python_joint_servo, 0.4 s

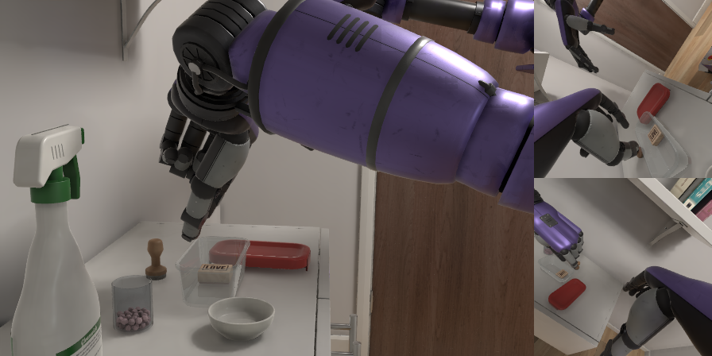R joints 107 12 -85 109 67 -98 95, 660 62 279, 0 0 -100, 100 0 0, 168, tips 26 -18 216, 37 182 218, 7 183 219, -22 184 213, -49 181 180. L joints 52 48 -33 89 101 -71 -80, 837 364 114, 42 -23 -88, 9 97 -21, 20, tips 37 -47 218, 37 -117 219, 9 -70 112, -16 -58 116, -32 -52 122. Torso joints 404. Camera 641 1179 312, 10 -98 -17, -99 -11 1
right.servo_j([1.862, 0.212, -1.481, 1.910, 1.162, -1.703, 1.651])
right.gripper.move(0.168)
right.move_thumb(0.026, -0.018, 0.216)
right.move_index(0.037, 0.182, 0.218)
right.move_middle(0.007, 0.183, 0.219)
right.move_ring(-0.022, 0.184, 0.213)
right.move_little(-0.049, 0.181, 0.180)
left.servo_j([0.901, 0.846, -0.579, 1.558, 1.765, -1.237, -1.396])
left.gripper.move(0.020)
left.move_thumb(0.037, -0.047, 0.218)
left.move_index(0.037, -0.117, 0.219)
left.move_middle(0.009, -0.070, 0.112)
left.move_ring(-0.016, -0.058, 0.116)
left.move_little(-0.032, -0.052, 0.122)
torso.move(0.404)

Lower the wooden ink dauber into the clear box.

right.servo_j([1.864, 0.212, -1.480, 1.911, 1.162, -1.704, 1.652])
left.servo_j([0.812, 0.882, -0.592, 1.716, 1.574, -1.009, -1.573])
left.move_ring(-0.016, -0.057, 0.118)
left.move_little(-0.030, -0.053, 0.119)
torso.move(0.403)
